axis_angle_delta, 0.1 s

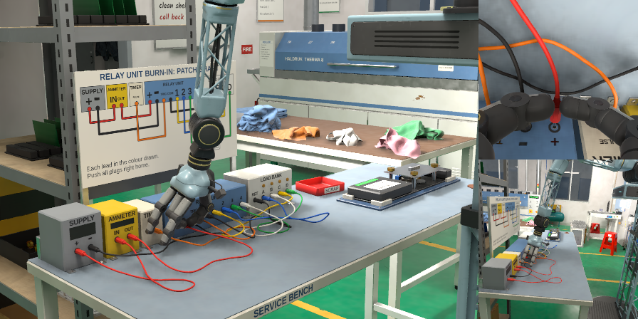R 734 234 50, 26 9 -96, -16 99 5, 4, tips 0 -16 159, 30 94 177, 0 12 160, -30 94 176. Base. Camera -629 1091 571, 78 -59 -21, -61 -79 -1

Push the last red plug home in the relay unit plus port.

position: 0.7 0.2 -0.1; rotation: 0.87 0.34 0.36 0.1; gripper: 0.0; thumb: 0.0 1.2 -0.7; index: 0.0 0.0 0.0; middle: 0.0 -1.9 -1.2; ring: 0.0 0.0 0.0
base: 0.0 0.0 0.0
